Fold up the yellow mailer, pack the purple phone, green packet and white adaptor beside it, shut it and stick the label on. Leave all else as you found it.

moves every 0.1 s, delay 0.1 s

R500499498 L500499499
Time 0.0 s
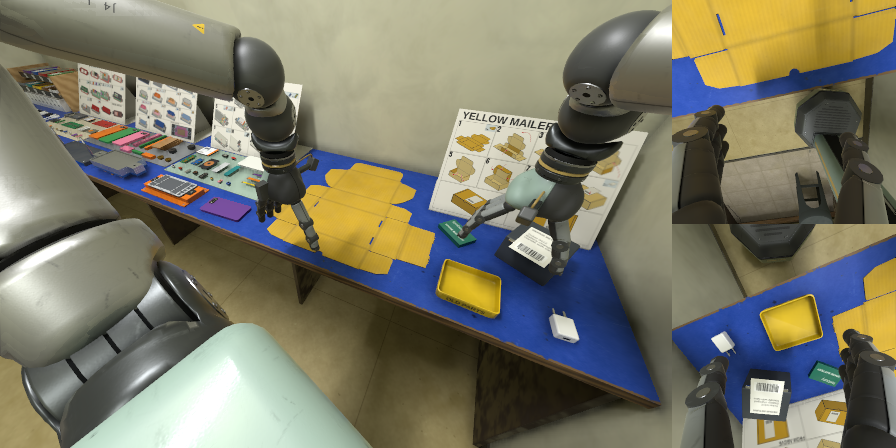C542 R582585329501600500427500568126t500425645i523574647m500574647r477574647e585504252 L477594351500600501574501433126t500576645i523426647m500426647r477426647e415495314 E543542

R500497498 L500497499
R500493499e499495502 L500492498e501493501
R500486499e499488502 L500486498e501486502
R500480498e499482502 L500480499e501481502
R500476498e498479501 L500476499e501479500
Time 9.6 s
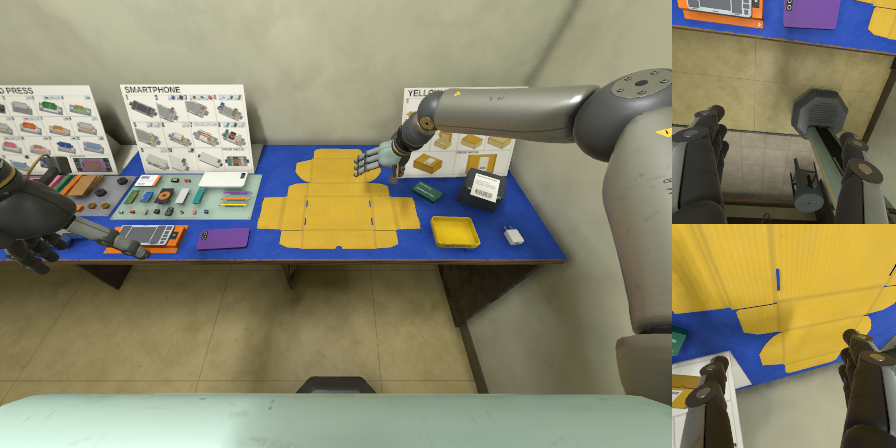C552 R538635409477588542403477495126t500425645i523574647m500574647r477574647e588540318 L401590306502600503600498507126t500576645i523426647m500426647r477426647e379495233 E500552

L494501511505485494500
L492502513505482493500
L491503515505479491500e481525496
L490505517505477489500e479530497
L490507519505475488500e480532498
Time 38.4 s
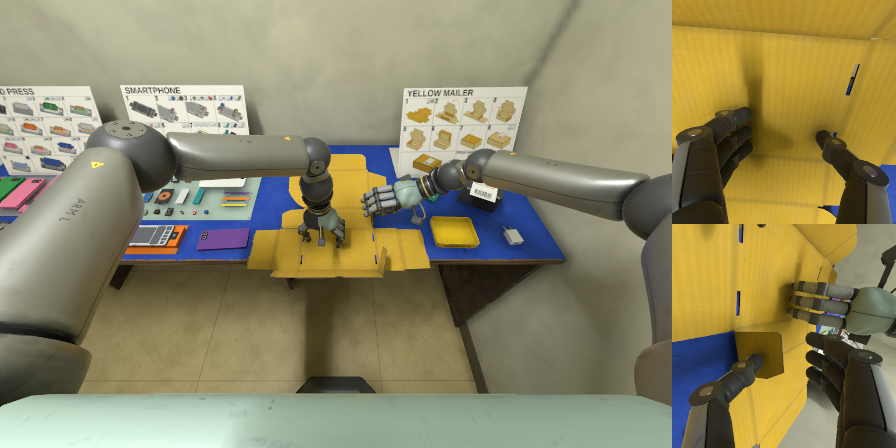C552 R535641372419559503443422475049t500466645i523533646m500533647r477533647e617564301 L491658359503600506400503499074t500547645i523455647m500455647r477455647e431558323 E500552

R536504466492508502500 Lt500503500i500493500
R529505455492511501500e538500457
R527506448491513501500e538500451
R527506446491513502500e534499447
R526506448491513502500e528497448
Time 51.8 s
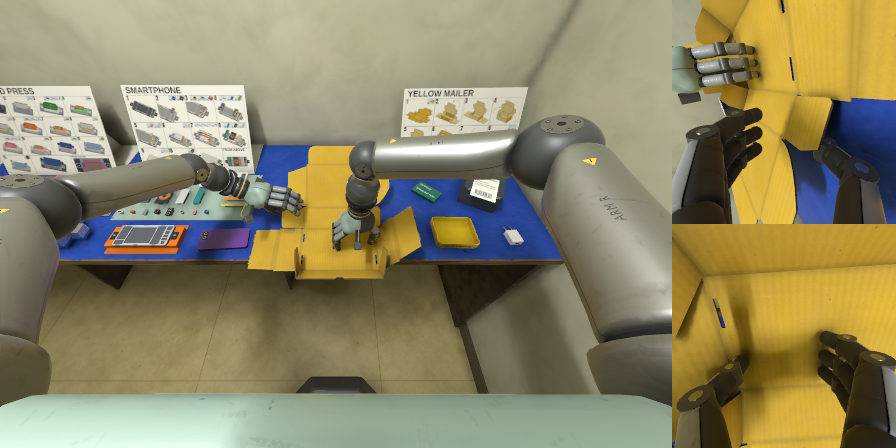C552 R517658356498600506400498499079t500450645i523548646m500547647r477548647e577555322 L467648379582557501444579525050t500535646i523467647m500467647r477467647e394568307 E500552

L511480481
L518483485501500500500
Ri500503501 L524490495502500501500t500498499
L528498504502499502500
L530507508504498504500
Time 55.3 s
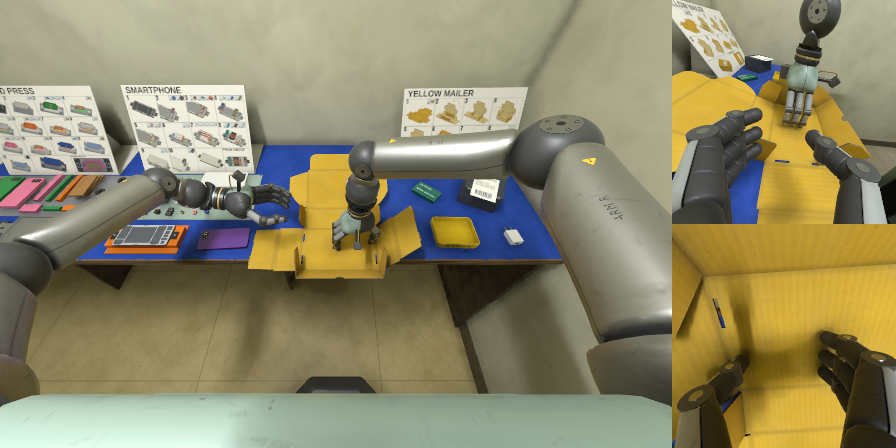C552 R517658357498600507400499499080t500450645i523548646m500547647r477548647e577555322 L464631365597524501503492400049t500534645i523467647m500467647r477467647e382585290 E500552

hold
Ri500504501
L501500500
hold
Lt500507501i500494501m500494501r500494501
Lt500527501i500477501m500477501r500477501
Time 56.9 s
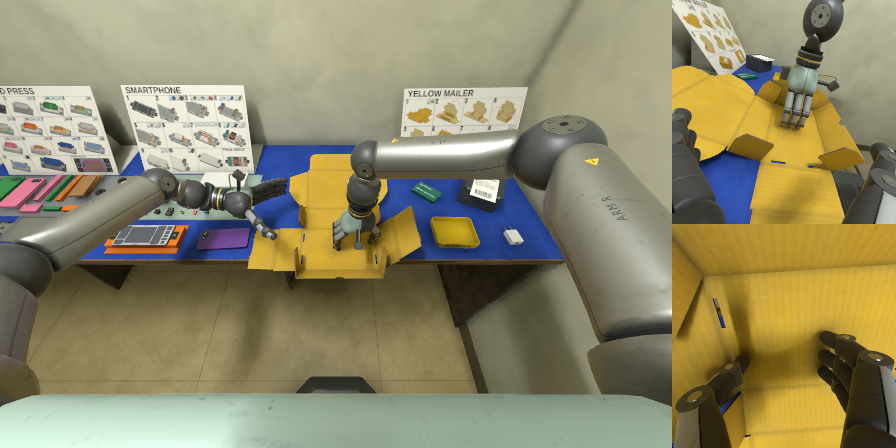C552 R517658357497600506400497499080t500450645i523548647m500547647r477548647e578555322 L465631365597524501504490401126t500597631i523408636m500408636r477408636e383586291 E500552

Rt500500501 L528510508500500499500t500502498i500495496m500494496r500494496
L539515511500500498500
L538518507500500498500r500496497
L530520501500500498500
L517513494501499498500i500499499
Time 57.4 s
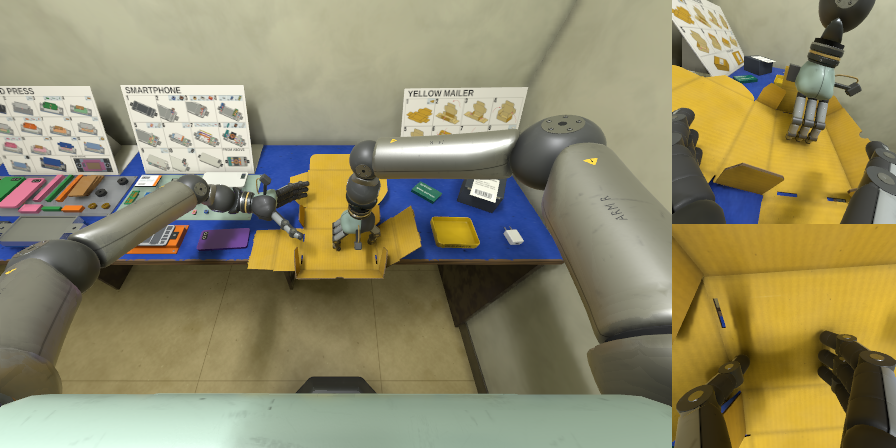C552 R517658356498600506400498499079t500451645i523548647m500547647r477548647e577555322 L481640369598520500503490401126t500598629i523403632m500403632r477403632e394593297 E500552

L507506487501500498500
L501499483501501497500
L500494481502502496500
L499493479503502495500e487502487
L499494476503503495500
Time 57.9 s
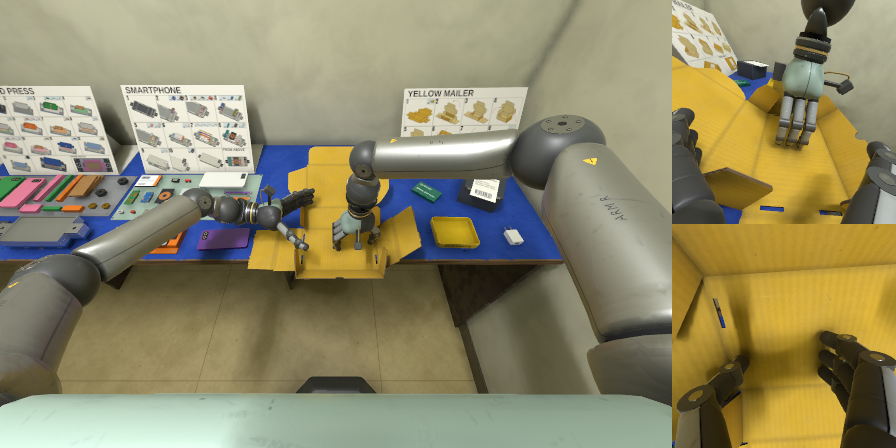C552 R517658357498600506400498499079t500451645i523548647m500547647r477548647e577555322 L483639360599514499500494400126t500598629i523404632m500403632r477402632e389596291 E500552

L498497476502503495500
L498499476502504496500
L499503476503504497500
L499506476504505498500
L498510480506505499500
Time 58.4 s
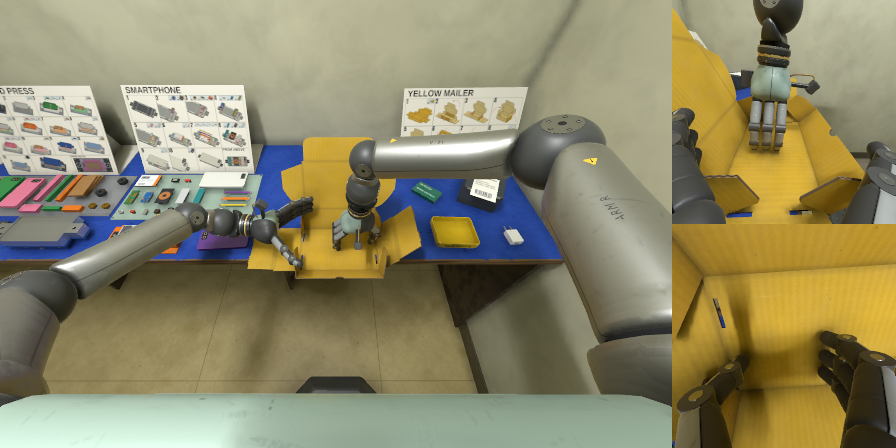C552 R517658357498600507400498499079t500450645i523548647m500547647r477548647e578555322 L482638348599509493493503400126t500598629i523404632m500402632r477402632e385596285 E500552

Rt500499500i500503500 L498512483508505499500
L498513488510503499500
L499513494510502499500
L500510497508502499500
L500507498505501499500
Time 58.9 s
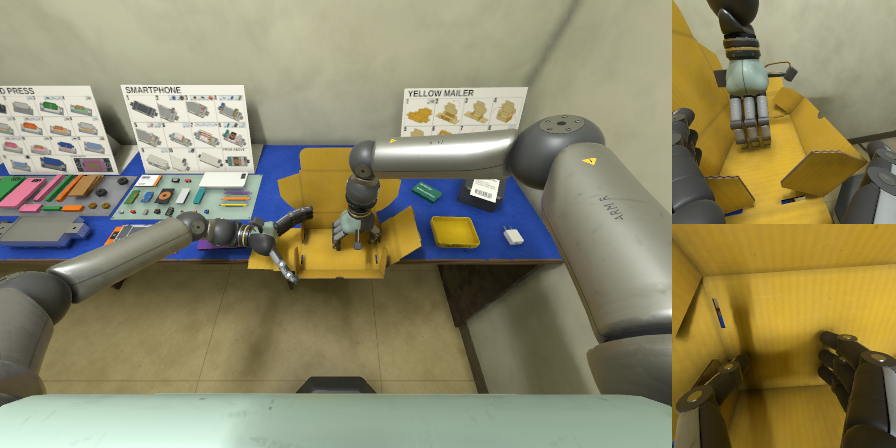C552 R517658357498600507400498499080t500450645i523548646m500547647r477548647e577555322 L481643343599509489487522403126t500598629i523404632m500402632r477402632e384596285 E500552

L500505499
Ri500503501 L501504499499500500500
L501503499
Rt500500501
Rt500502501i500500501m500499500r500499500 Lt500499501i500502501m500501500r500501501
R502505498t500505501i500495501m500495500r500496500 Li500505503m500505502r500506503
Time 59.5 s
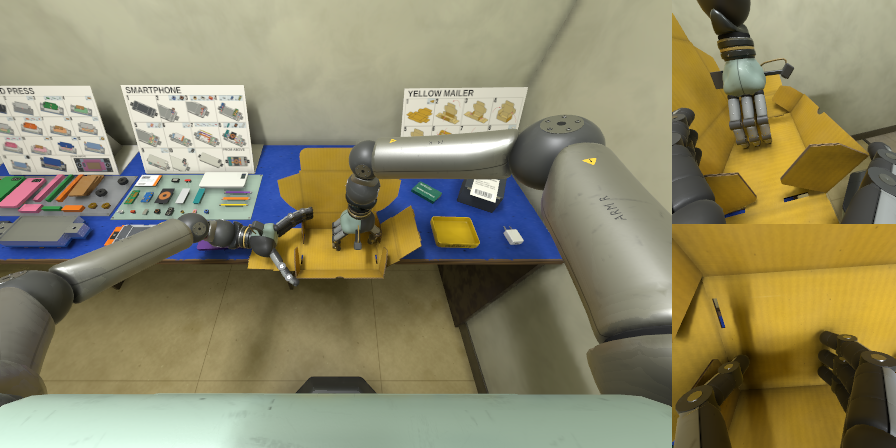C552 R517658357498600507400498499080t500450645i523548646m500547647r477548647e577555322 L481644343599509489487526404126t500599628i523404633m500403632r477402631e384596285 E500552

R502499498t500505500 L500502500i500508506m500508505r500509506
R502485497m500495500r500495500 L499502501i500510507m500510507r500512508
R502469497501500502500t500504500i500495500m500495500r500495500 L499502501499500500500i500510507m500511508r500512509
R503455495500500503500i500495500r500495500e515474496 L499503500m500506504r500510507
R505449493500500504500t500502500e520470493 L499503499i500505503m500506504
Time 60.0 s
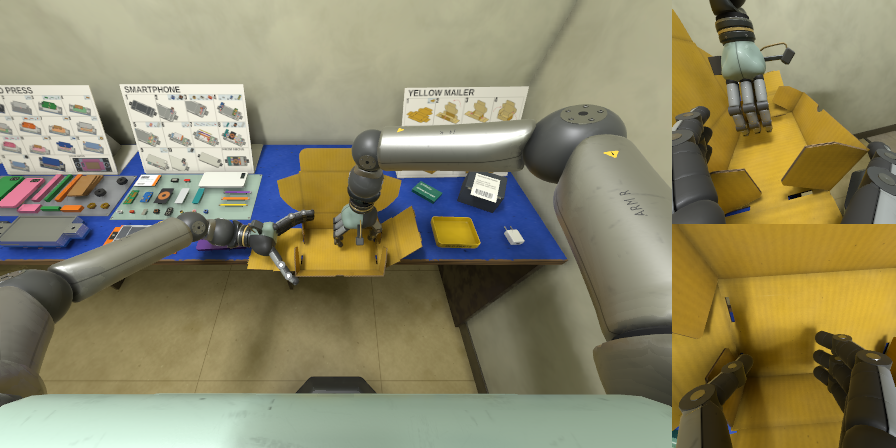C552 R517647355496600507400496499068t500455645i523542647m500540647r477541647e582549320 L480644344599509489487527405126t500599629i523416641m500416641r477412639e384595285 E500552

R513449494500500505500t500504500i500497500 L499503500498500500500t500496503i500502501m500501501r500504502
R522454495500500507500t500502500i500499500m500499500e536475484 L499503501t500493505i500503501m500503501r500505502
R535461498499500508500t500506500i500497500m500496500r500497500e546474477 L499502501498500500500t500491506i500504502m500504502r500507503
R545470499499500509500t500502500i500499500m500499500r500499500e551485472 L499503501t500492505i500504502
R551479500499500509500t500503500i500498500m500499500r500499500e553496468 L499503501499500500500t500494504
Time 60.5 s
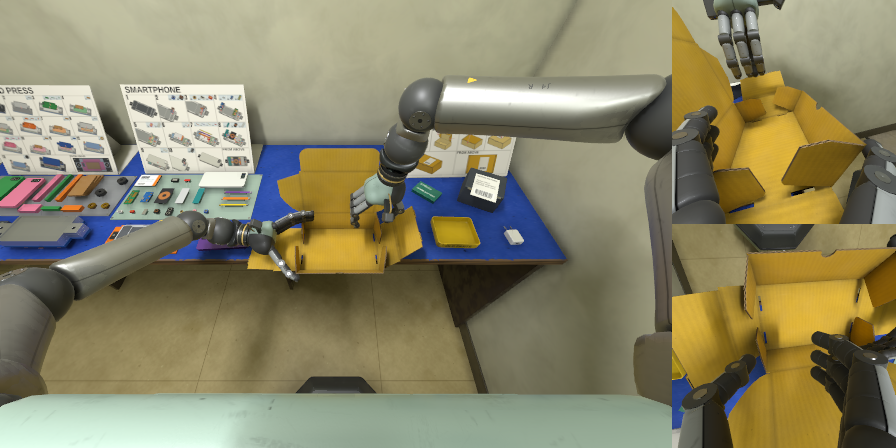C552 R531624353483598507401483499061t500459645i523539647m500538647r477538647e604535310 L479644345599509489487528405126t500591634i523421644m500420643r477417641e385595286 E500552

R554486501500500509500t500500499i500501500m500501500r500501500e549502466 L499503502t500496503i500502501m500502501r500505503
R556495501500500507500t500499500 L498502502t500496503i500502501m500502501
R556502500500499506500t500499500 L498502501i500502501m500502501r500505503
R555508500499499505500m500501500 L498503500498501500500t500496503i500502501m500503501r500505503
R554511500499500504500 L498503500t500496502i500503501m500503501r500506502
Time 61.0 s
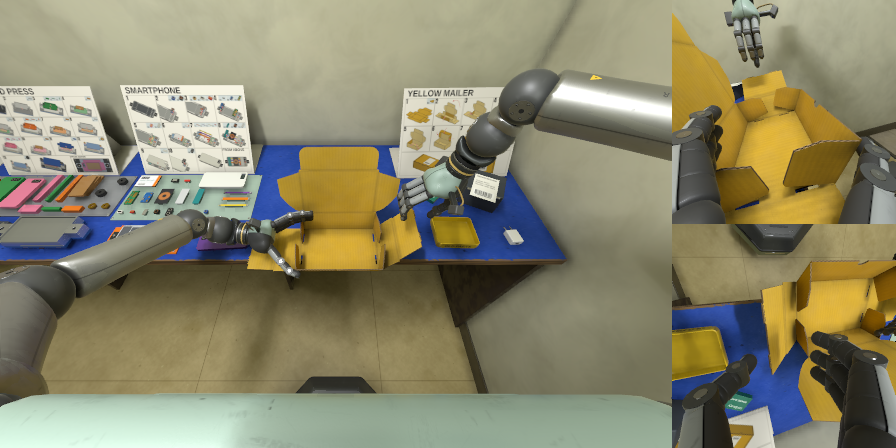C552 R560622354470595507405470498062t500459645i523539647m500538647r477539647e627540291 L478644346599509489487529405126t500588637i523424645m500423644r477420643e385595287 E500552

R544519500500500503500 Lt500495503i500504502m500504502r500507503
R532528500500500502500 Lt500494504i500505503m500505503r500508504
R514536499500500501500
R498538499
R486527499 Li500502500
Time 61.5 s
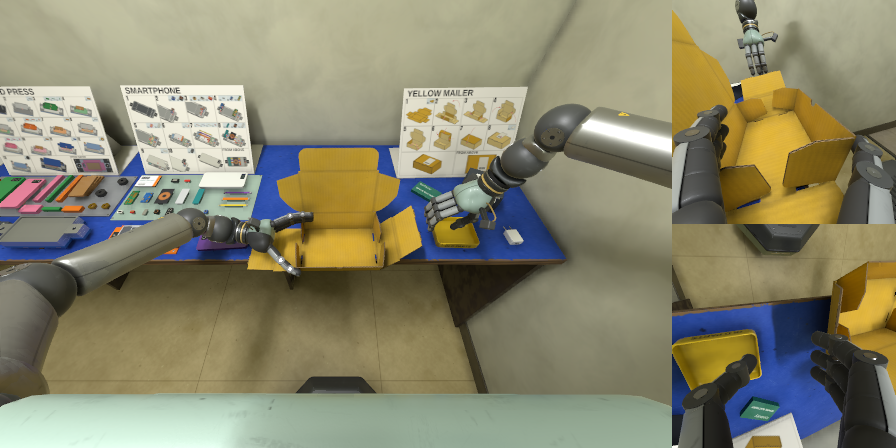C552 R574638353466594506406466498062t500459645i523539647m500539647r477539647e632548286 L478644346599509489486529405126t500583640i523429648m500429647r477424645e385594287 E500552

R477510500 L500503499m500501500r500506502
R472497499 Li500502499m500502500
R470489498 Lt500497502i500502499m500503499r500507501
R470488499 Lt500495503i500504499m500504499r500508501
R468489499e487494515
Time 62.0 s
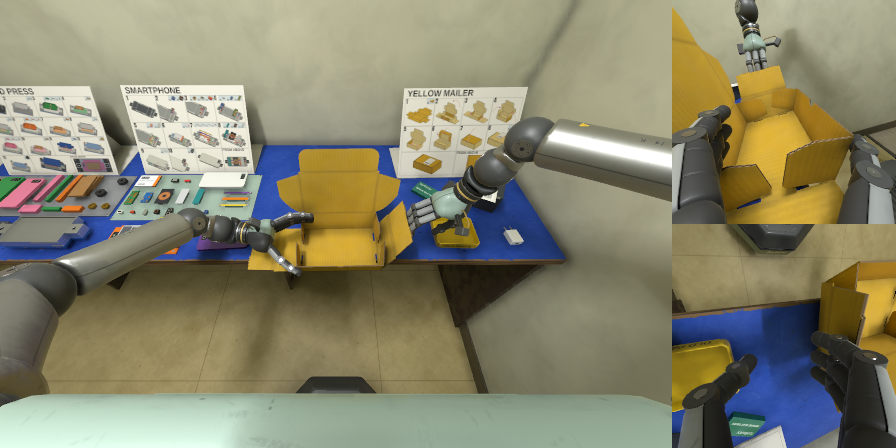C552 R559637354466594507406466498062t500459645i523539647m500539647r477539647e627549292 L478644346599509488486530405126t500582641i523434647m500433647r477429646e385594287 E500552

R470493499i500499500e486495515 Lt500496502i500501500r500505501
R471495499e487496514 Lr500503501
R477497499 Lt500498501
R485498499 Lm500499500
R493500499i500501499
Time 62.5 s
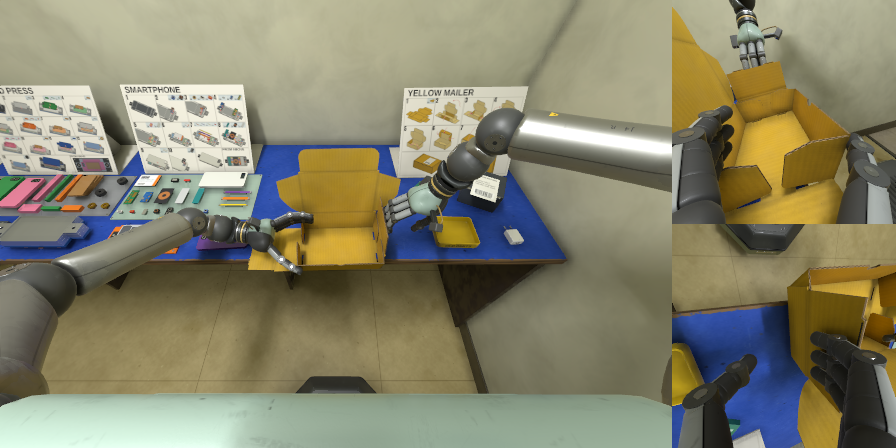C552 R546635353466594506406466498062t500459645i523538647m500539647r477539647e622546298 L478644346599509488486530405126t500580642i523434647m500434647r477430646e385594287 E500552

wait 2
Ri500502500
hold
Lt500496502i500501500m500502500r500504501
Lt500493504i500503501m500504501r500506502
Ri500502501 L500503500t500490504i500505501m500505501r500507502
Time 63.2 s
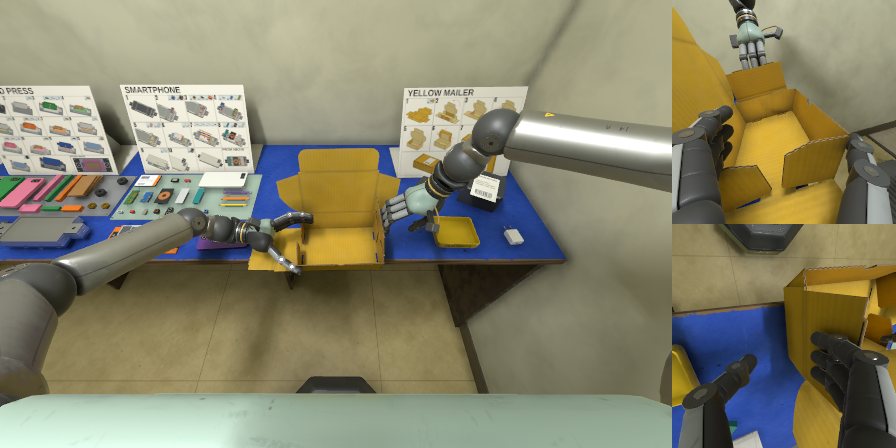C552 R546635353466594506406466498062t500459645i523538646m500539647r477539647e621547298 L478644346599509488486530405126t500579643i523435647m500435647r477431646e385594287 E500552

Lr500507502
L501504501497499501500t500490504i500505500m500505501r500509502
Lt500492503m500504500
R498500499i500501500 L500505501t500493503i500503500r500508501
R496500500500500501500 L500505501497500501500t500493503i500502500m500502500
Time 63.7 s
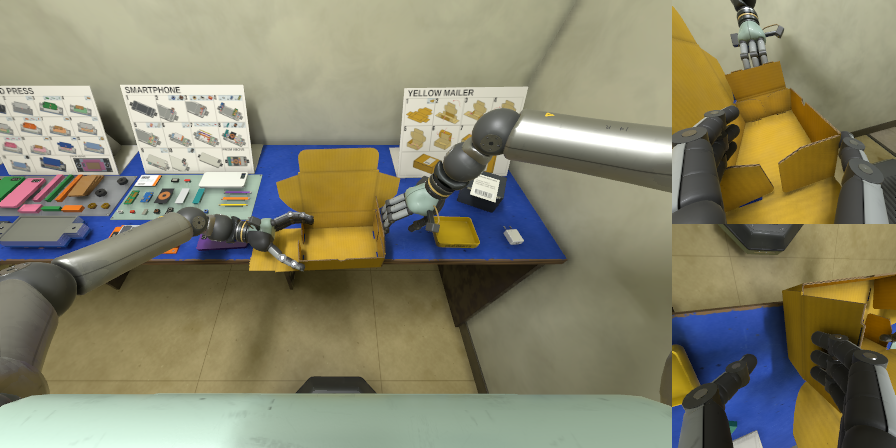C552 R546635353466594506406466498062t500459645i523539647m500539647r477539647e621547299 L478644347599510489487530405112t500571647i523442648m500441648r477437647e385594288 E500552

R492500500500500502500 Lt500494502i500502500m500502500r500506501
R486499500500500503500 L501505501
R482500500500500504500 L500505501t500495501
R480503499500500504500i500504500 Lt500495501i500501500
R481508499 Lt500494501m500501500r500505501
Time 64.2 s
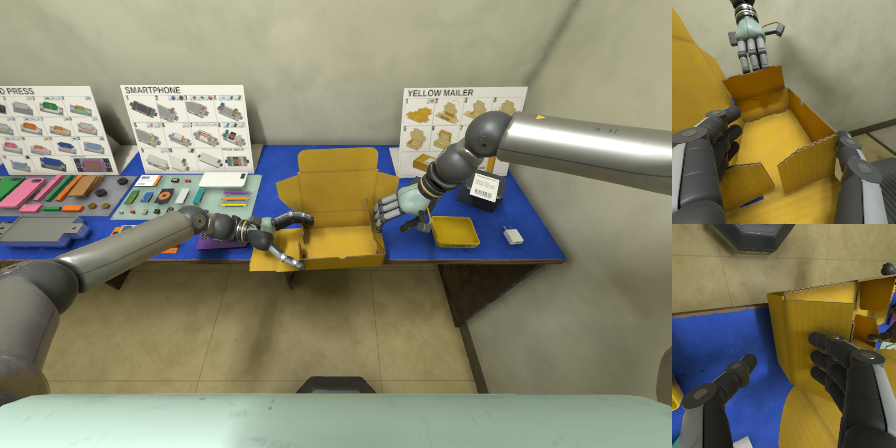C552 R538635354461592506408461498062t500459645i523535646m500538647r477539647e619549301 L478644348599511489486530406109t500569647i523444648m500443648r477439647e385594288 E500552

R482512500i500507500 Lt500493501i500502500m500502500r500506501
R485515500500500499500 Lt500493501i500503500m500503500r500507501
R489517500500501497500i500507500
R492516499500501496500 Lt500496500r500506500
R495512499501500496500i500503501 Li500501499m500501499
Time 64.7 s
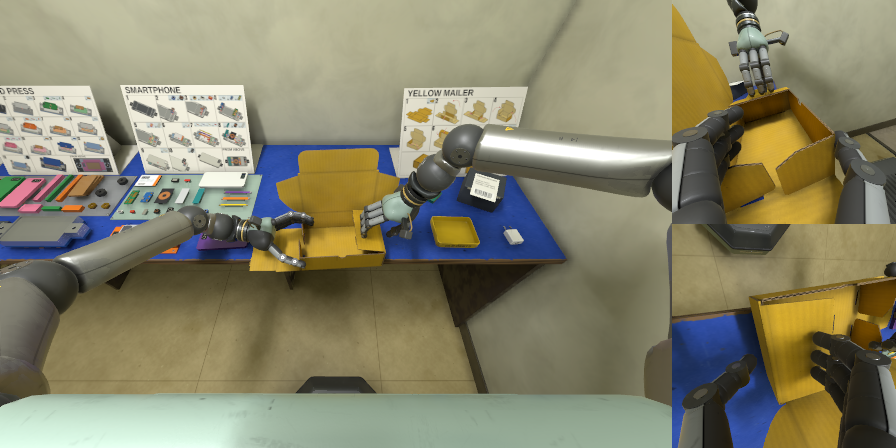C552 R531643354463593506407463498062t500459645i523542646m500539647r477539647e613552306 L479644348599510489486530406103t500566647i523446648m500446648r477442647e386594288 E500552

R498508499501500497500i500500501 Lt500499499i500500499m500500499r500503500
Ri500497500 Lt500500499
Ri500496500 Li500499500m500498500
R500500500 Lt500501500i500499500r500501501
Ri500497500 Lt500501500r500501500
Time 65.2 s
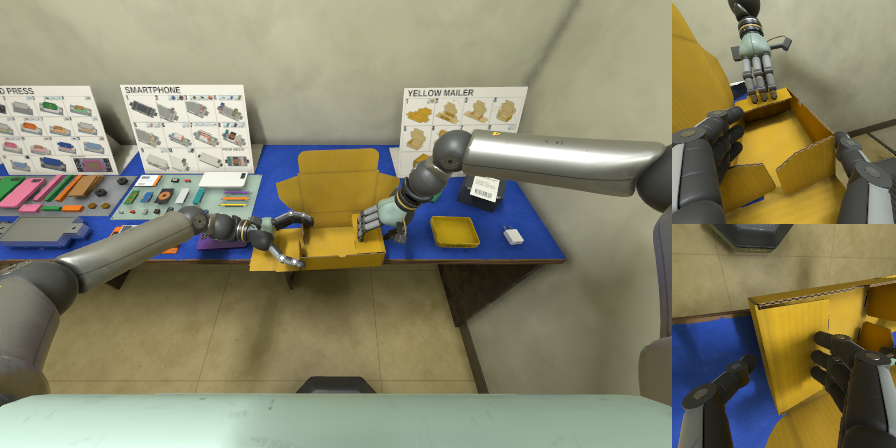C552 R530645353466594507406466498062t500459645i523542647m500539647r477539647e612553307 L479644348599510489486530406105t500567645i523446647m500445647r477442646e386594288 E500552

R500501500500500499500t500503500i500497500m500497500r500497500 Li500499500
Rt500505500i500495500m500495500r500495500
R501502502500499498500m500495500r500495500
R501503503500498496500t500505500i500495500m500495500r500495500 Lm500499500
R500504504500498494500t500505500i500495500m500495500r500495500 L499505500i500499500
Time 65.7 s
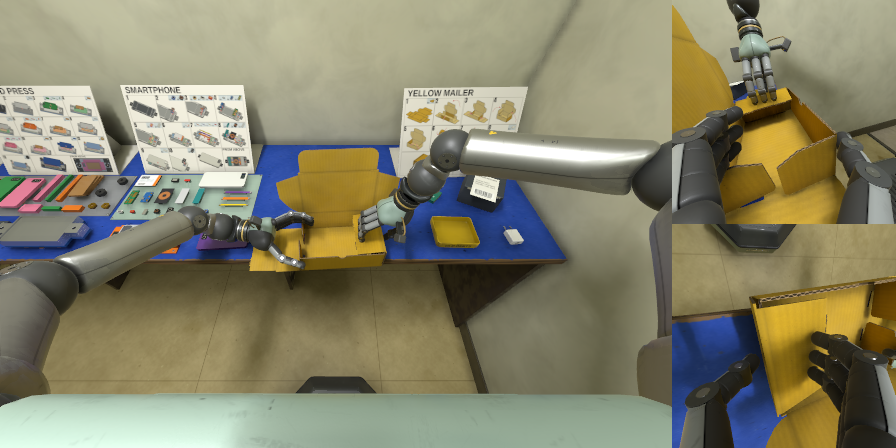C552 R531646354468595506405469497055t500463645i523538647m500536647r477534647e610553308 L479644348599510489486530406107t500569645i523446647m500444647r477442646e386594288 E500552

R500505504501498494500t500505500i500499500m500499500r500495500
R500505504501498494500t500505500i500501500r500499500
R501505503500499493500t500505500
R501506502500499493500t500505500e483493510
R501506501500500492500t500505500e481494510 Le503500503
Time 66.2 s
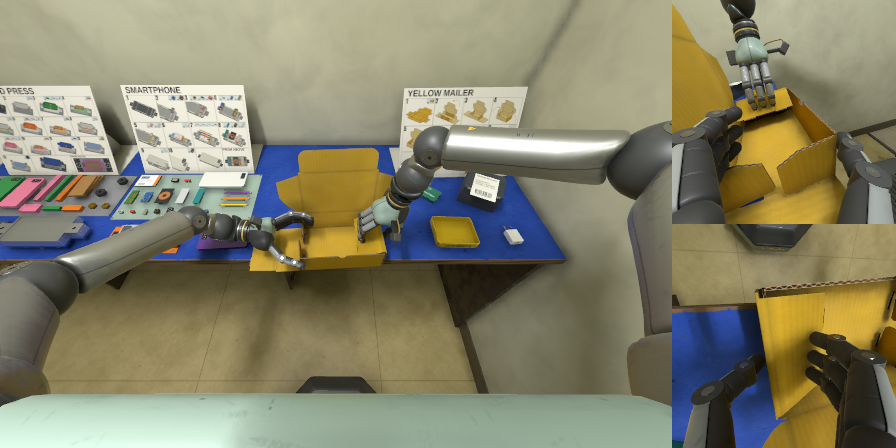C552 R531649356480598506402480493047t500470645i523537647m500535647r477533647e602551313 L479645348599510489486530406107t500569645i523445647m500444647r477442646e386594288 E500552

R501505500500500491500t500505500
R502505499500500491500t500505500
R502503500501500492500t500505500
R502504499501501492500t500505500
R502503499500501492500t500505500
